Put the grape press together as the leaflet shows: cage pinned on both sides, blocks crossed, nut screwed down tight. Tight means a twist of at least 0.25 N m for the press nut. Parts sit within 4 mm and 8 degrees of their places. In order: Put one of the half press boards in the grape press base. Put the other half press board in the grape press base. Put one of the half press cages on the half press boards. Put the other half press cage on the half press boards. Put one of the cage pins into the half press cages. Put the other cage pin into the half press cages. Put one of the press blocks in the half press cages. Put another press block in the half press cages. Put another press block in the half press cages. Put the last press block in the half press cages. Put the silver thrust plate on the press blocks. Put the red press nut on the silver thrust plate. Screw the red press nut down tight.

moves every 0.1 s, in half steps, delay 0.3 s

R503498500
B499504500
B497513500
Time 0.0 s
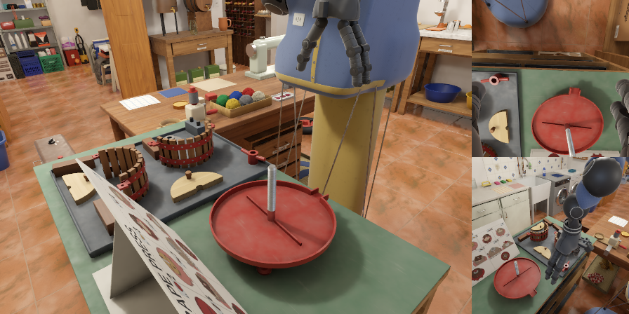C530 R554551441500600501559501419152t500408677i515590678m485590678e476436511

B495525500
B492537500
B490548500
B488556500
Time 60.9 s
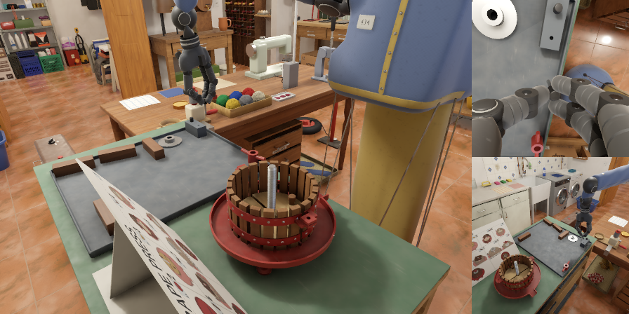C530 R470588506511599511568484572000t500488676i515511678m485509677e465466599

R578484391499468498500e503478376
R573484392499468498500e508480379
R571482389499468498500e514480375
R566484389499468498500e520482376
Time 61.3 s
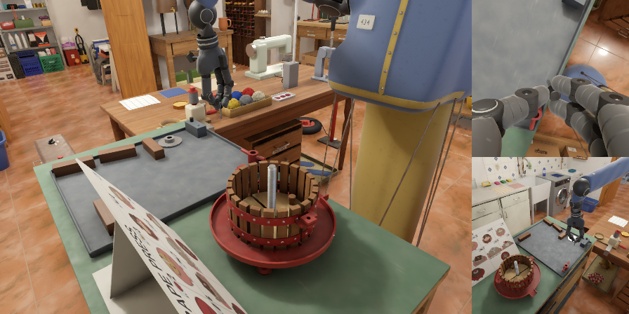C530 R485585484509599513552484584000t500488676i515511678m485509677e463459573

R565484388499466498500e527484376
R561482386497466500500e534486378
R559482385497468500500e541488381
R559482385497468500500e547488383
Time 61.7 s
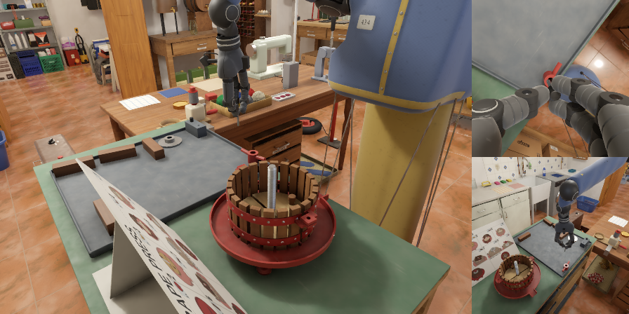C530 R499582461507599515531483594000t500488676i515511678m485509677e467453545

R555484383497466500500e553490384
R551482381498466501500e558490388
R546484382498468501500e564492389
R545484380498468501500e569494393
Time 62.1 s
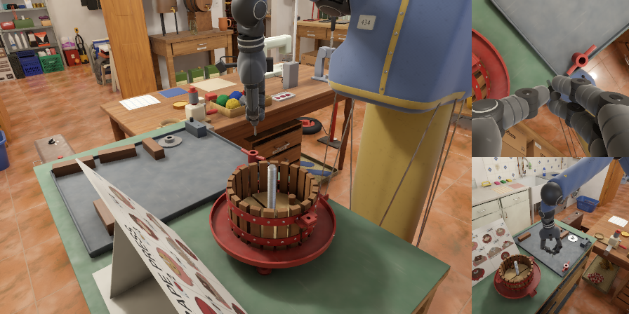C530 R510579437504599516507484598000t500488676i515511678m485509677e476450518

R541484378497470500500e572496398
R539484379497472500500
R537482379498472501500
R538484377498472501500
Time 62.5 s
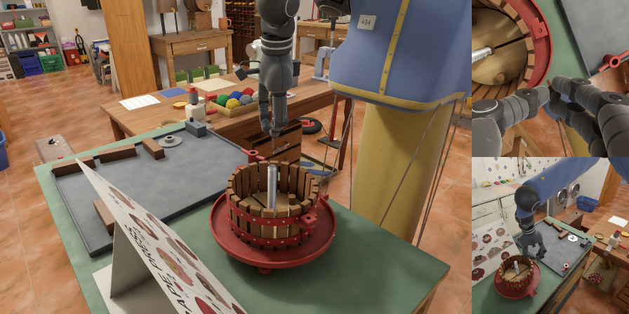C530 R519576412500599517484484597000t500488676i515511678m485509677e489447494

R538484377498474501500
R538490380498476501500
R531514398498480501500
R525540421497484502500
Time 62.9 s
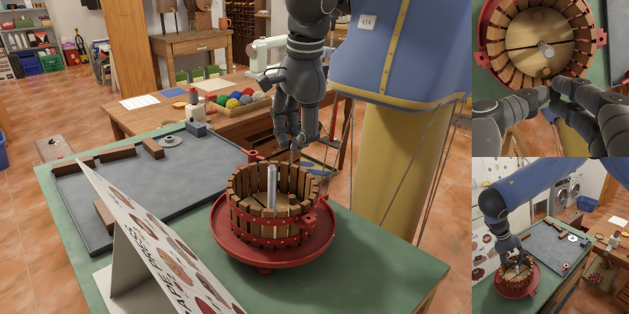C530 R526573386497599516464484592000t500488676i515511678m485509677e507447473

R512554458496490501500
R504552485497494500500
R498532501
R498510504
